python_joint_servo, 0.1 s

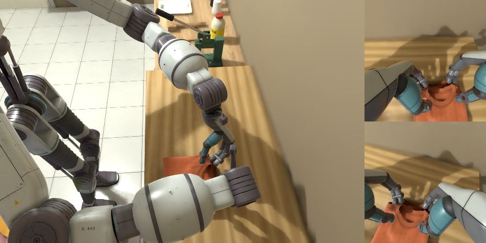R joints 40 47 -32 80 69 -85 26, 633 -376 81, -53 36 -76, 82 -2 -58, 40, tips 22 28 153, 30 88 154, 6 88 154. L joints 61 4 -73 75 52 -75 91, 624 -272 85, -43 -48 -77, -79 -20 57, 39, tips 22 -28 153, 30 -88 155, 6 -88 154. Torso joints 568. Base. Camera 495 -731 922, 4 60 -80, 100 -7 0
right.servo_j([0.694, 0.815, -0.557, 1.392, 1.200, -1.475, 0.456])
right.gripper.move(0.040)
right.move_thumb(0.022, 0.028, 0.153)
right.move_index(0.030, 0.088, 0.154)
right.move_middle(0.006, 0.088, 0.154)
left.servo_j([1.071, 0.077, -1.270, 1.308, 0.906, -1.315, 1.583])
left.gripper.move(0.039)
left.move_thumb(0.022, -0.028, 0.153)
left.move_index(0.030, -0.088, 0.155)
left.move_middle(0.006, -0.088, 0.154)
torso.move(0.568)
base.move(0.000, 0.000, 0.000)

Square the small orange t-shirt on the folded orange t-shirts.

right.servo_j([0.694, 0.817, -0.558, 1.395, 1.202, -1.483, 0.460])
right.gripper.move(0.033)
right.move_thumb(0.022, 0.035, 0.152)
right.move_index(0.030, 0.084, 0.153)
right.move_middle(0.006, 0.086, 0.153)
left.servo_j([1.065, 0.087, -1.265, 1.331, 0.902, -1.316, 1.600])
left.gripper.move(0.029)
left.move_thumb(0.022, -0.037, 0.151)
left.move_index(0.030, -0.082, 0.154)
left.move_middle(0.006, -0.085, 0.153)
